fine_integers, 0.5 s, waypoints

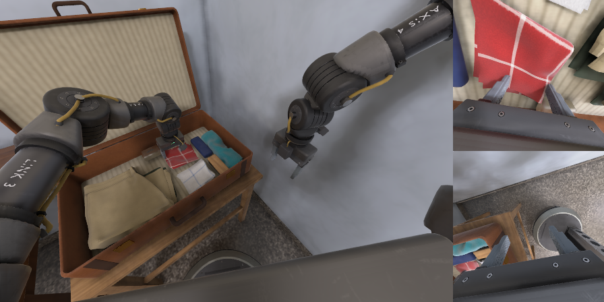R 393 -246 187, 0 1 -100, -90 -43 0, 81. L 655 182 28, 14 18 -97, -51 86 9, 74. Base. Head -9 49. Camera 127 -12 602, 65 -10 -75, -15 -99 0
39336,-24648,18680,-26493,16806,103,8083,65538,18180,2828,-7646,28555,2064,7418,0,0,0,-1501,8513

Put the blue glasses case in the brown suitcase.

39378,-24672,18641,-26498,16808,115,8082,65049,18956,2601,-7585,28543,2020,8854,1,0,-2,-1498,8513
